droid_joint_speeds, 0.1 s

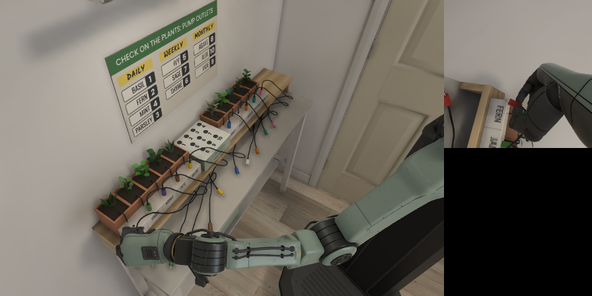R joints 19 30 86 -40 -59 -24, 715 -382 164, -7 -83 -55, 98 -17 12, 0, tips 22 42 129, 24 67 132, 8 53 81, -14 50 72. Torso joints 580. Base. Camera 733 48 884, -39 -57 -72, -83 56 0

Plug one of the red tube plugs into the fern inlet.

[0.11, -0.08, -0.17, -0.48, 0.63, -0.23, 1.00, 0.005, 0.011, -0.005, 0.005, -0.010, -0.010, 0.000, 0.000, 0.000, 0.000, 0.000, 0.000, 0.001, 0.000, 0.000, 0.00]
